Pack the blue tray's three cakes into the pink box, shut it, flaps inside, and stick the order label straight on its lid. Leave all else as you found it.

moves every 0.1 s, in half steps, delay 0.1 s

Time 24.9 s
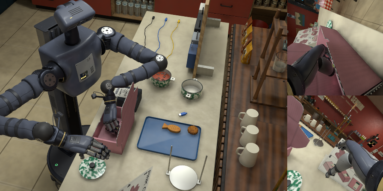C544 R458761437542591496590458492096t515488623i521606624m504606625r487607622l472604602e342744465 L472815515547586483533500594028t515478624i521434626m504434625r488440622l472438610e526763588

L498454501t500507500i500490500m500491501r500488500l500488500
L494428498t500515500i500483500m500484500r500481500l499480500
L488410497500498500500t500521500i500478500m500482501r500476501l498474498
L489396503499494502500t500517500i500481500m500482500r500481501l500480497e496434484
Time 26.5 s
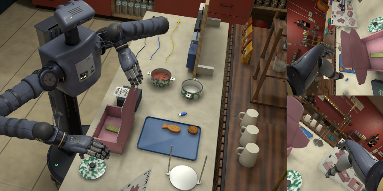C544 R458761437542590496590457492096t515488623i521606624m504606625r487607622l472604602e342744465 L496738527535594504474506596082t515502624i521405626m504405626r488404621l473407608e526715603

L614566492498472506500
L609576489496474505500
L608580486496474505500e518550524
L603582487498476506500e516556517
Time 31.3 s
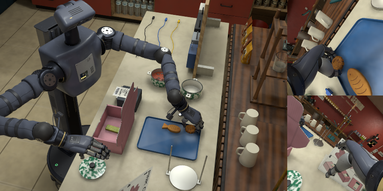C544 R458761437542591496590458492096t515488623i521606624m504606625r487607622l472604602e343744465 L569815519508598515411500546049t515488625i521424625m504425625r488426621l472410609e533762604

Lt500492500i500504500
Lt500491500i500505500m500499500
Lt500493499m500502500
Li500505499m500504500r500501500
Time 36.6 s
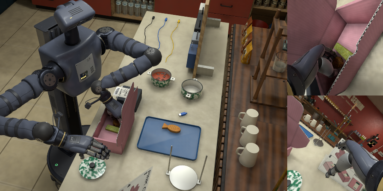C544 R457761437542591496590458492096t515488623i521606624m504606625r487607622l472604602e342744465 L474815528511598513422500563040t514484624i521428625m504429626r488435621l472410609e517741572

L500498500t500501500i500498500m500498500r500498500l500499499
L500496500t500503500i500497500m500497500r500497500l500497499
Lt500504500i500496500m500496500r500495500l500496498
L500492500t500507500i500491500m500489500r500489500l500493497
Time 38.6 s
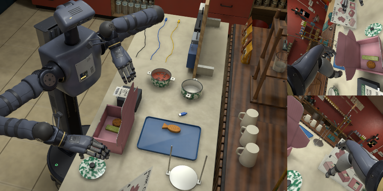C544 R457761437542590496590457492096t515488623i521606624m504606625r487607622l472604602e342744465 L486737530526597505467504594065t515493624i521413626m504413626r488413622l472411609e519702607

L613556488502534492500e557592549
L599582486502532494500
L589594487502530494500
L584598488502528494500
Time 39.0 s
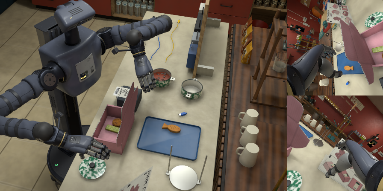C544 R458761437542590496590457492096t515488623i521606624m504606625r487607622l472604602e342744465 L508748527530595500490503599065t515493624i521413626m504413626r488413622l472411609e531721618

L582602488500528494500
L580604487500526494500e513568535
L578604487502526494500
L577602486501526496500
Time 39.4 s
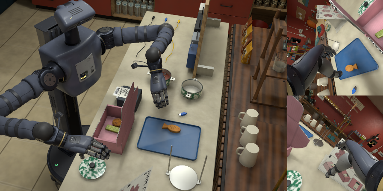C544 R458761437542591496590458492096t515488623i521606624m504606625r487607622l472604602e342744465 L528773524534594494513502599065t515493624i521413626m504413626r488413622l472411609e536738626

L574602487499526496500
L572596489500524494500
L552580494501516496500
L526558495501508498500
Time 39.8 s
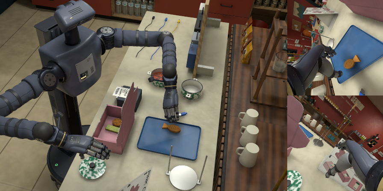C544 R458761437542591496590458492096t515488623i521606624m504606625r487607622l472604602e342744465 L544795521535593488531500595065t515493624i521413626m504413626r488413622l472411609e536752628

L509530496499504498500
Le500500500
hold
hold
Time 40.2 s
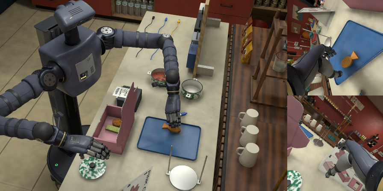C544 R458761437542591496590457492096t515488623i521606624m504606625r487607622l472604602e342744465 L546800520536593487534500594065t515493624i521413626m504413626r488413622l472411609e536755627

L500522500500504500500t500496500i500503500m500504500r500504500l500503500
L498544499500510500500t500495500i500504500m500505500r500505500l500504500
L498554499i500504500m500505500r500505500l500504500
L498554499t500496500i500504500m500505500r500505500l500504500
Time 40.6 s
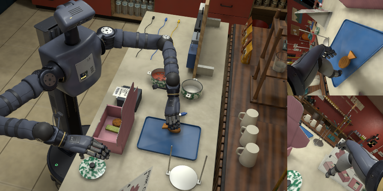C544 R458761437542591496590458492096t515488623i521606624m504606625r487607622l472604602e342744465 L546807520535593486538500593058t515490624i521417626m504417626r488417622l473415609e536758627

L498544499t500496500i500505500m500505500r500505500l500504500
L500530500t500496500i500505500m500505500r500505500l500504500
L499516502t500496500i500505500m500506500r500505500l500504500
Lt500496500i500506500m500506500r500505500l500504500
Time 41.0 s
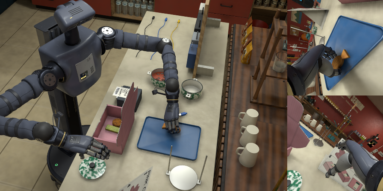C544 R458761437542591496590458492096t515488623i521606624m504606625r487607622l472604602e342744465 L546815520535593486538500593047t515485624i521422626m504423626r488423622l472420609e535762627

Lt500496500i500505500m500506500r500505500l500504500
L500500500t500496500i500506500m500506500r500505500l500504500
Lt500501500i500506500m500500499r500505500l500504500
Lt500498500i500502500m500502499r500506500l500506500
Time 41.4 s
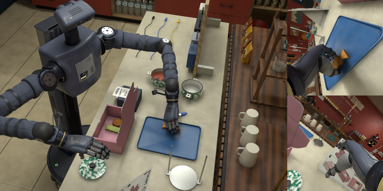C544 R457761437542591496590457492096t515488623i521606624m504606625r487607622l472604602e342744465 L546815520535593485538500592040t515483625i521427626m504428626r488428622l472424609e535763627

Lt501493499i500502499m500502499l500506500
Lt501490499m500503500
L500496500i500503499m500503500l500503500
L500476500t500493499i500504499m500504499e502484499
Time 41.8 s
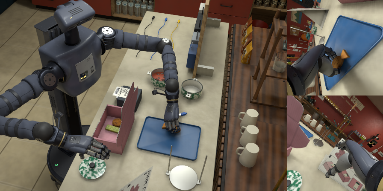C544 R458761437542591496590458492096t515488623i521606624m504606625r487607622l472604602e342744465 L546815520535593486538500593038t515481624i521428625m504429626r488434622l472431609e535763627

L496452499e504472501
L486430498e504464499
L472414494499498502500
L459398491500494500500
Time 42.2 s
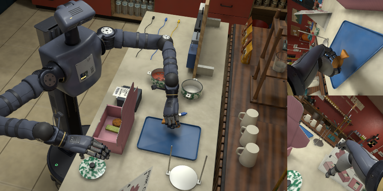C544 R458761437542591496590458492096t515488623i521606624m504606625r487607622l472604602e343744465 L544803519535593485538500593036t515481624i521429625m504430625r488434622l472433609e536758627

L449386490500492500500
L447380489500490500500e499434481
L446382491502488501500t500494499i500504500m500503499r500501500l500501500
L444382491502488501500
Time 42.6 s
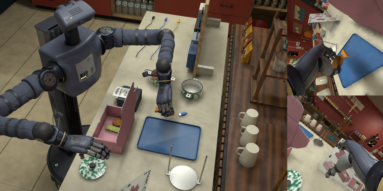C544 R458761437542591496590457492096t515488623i521606624m504606625r487607622l472604602e343744465 L533778517536593488531500595035t515480624i521429625m504430625r488434622l472433609e536746624

L443384490500488500500
L439384489500488500500e483428464
L434386490500488500500e475420462
L424388491500486500500e468418458
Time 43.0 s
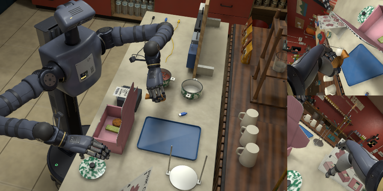C544 R458761437542591496590458492096t515488623i521606624m504606625r487607622l472604602e342744465 L522756516537593491523500597035t515480624i521430625m504430625r488435622l472434609e534731617

L413396492500486500500e462420456
L398422494500484500500e457424455
L387450497500484500500e453432454
L378482499502484501500e450442449
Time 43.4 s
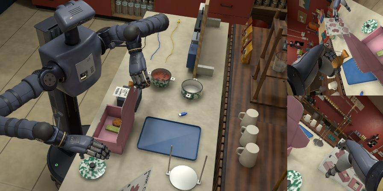C544 R458761437542591496590458492096t515488623i521606624m504606625r487607622l472604602e343744465 L499733514538593496511500599034t515480624i521430625m504431625r488435622l472434609e525713607

L376514497502482501500e447452444
L390554492500482500500e453470439
L408586487500482500500e460490435
L439612481499482502500e471510434
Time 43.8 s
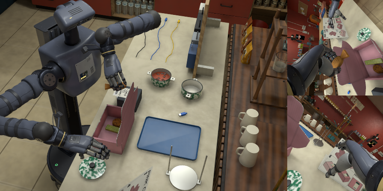C544 R457761437542590496590457492096t515488623i521606624m504606625r487607622l472604602e343744465 L474739513538592501497500600034t515480624i521430625m504431625r488435622l472434609e514702595

L467626476499484502500e480528436
L489630474499484502500e488540440
L499628473500486500500
L506622472500490500500e505580445
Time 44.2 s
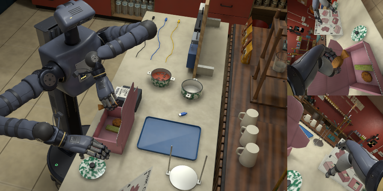C544 R458761437542591496590458492096t515488623i521606624m504606625r487607622l472604602e342744465 L467767508537593506484500599034t515480624i521430625m504431625r488435622l472434609e509707581

L507614475498494499500e520618450
L507592481498496501500e521620462
L505566491e516596480
L501534498e508554492
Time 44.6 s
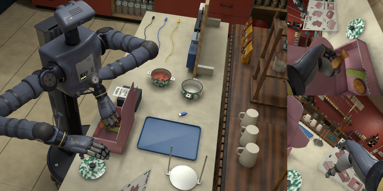C544 R458761436542591496590458492096t515488623i521606624m504606625r487607622l472604602e342744465 L469790503536593508480500598034t515480624i521430625m504431625r488435622l472434609e512729570

Le499516496
hold
hold
L501518498t499495499e501528496
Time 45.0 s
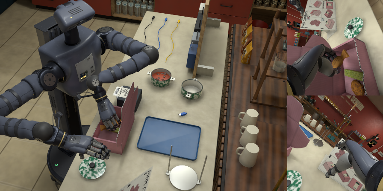C544 R457761437542590496590457492096t515488623i521606624m504606625r487607622l472604602e342744465 L468792503537593507480500598034t515480624i521430625m504431625r488435622l472434609e513736569

L501536498e500556492
L499554496e500576492
L500564494e497590495
L499558496e496582499
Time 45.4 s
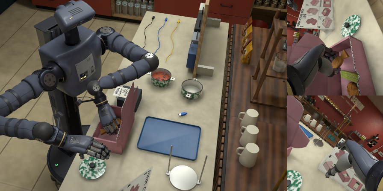C544 R458761437542591496590458492096t515488623i521606624m504606625r487607622l472604602e342744465 L468800502536593507480500598034t514480624i521430625m504431625r488435622l472434609e513746568

L499542498e492566500
L498524499
hold
hold
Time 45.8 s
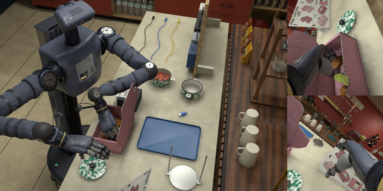C544 R458761437542591496590458492096t515488623i521606624m504606625r487607622l472604602e343744465 L468809501536593507480500598034t514480624i521430625m504431625r488435622l472434609e512761568

hold
Le501484498
Le500454494
Le496440491
Le494432492
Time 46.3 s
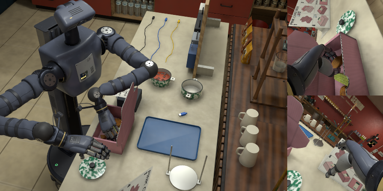C544 R458761437542591496590457492096t515488623i521606624m504606625r487607622l472604602e342744465 L468809501537593507480500598034t514480624i521430625m504431625r488435622l472434609e513756567

Le488432490
L502498501500498500500e488444492
Le491468495
Lt501495500
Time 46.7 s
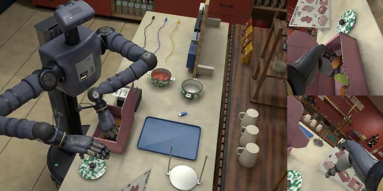C544 R457761437542591496590457492096t515488623i521606624m504606625r487607622l472604602e342744465 L468809501537593507479501598034t514480624i521430625m504431625r488435622l472434609e511742566

hold
Lt501494499i500504499m501504499r500501500l500501500
hold
L499504502
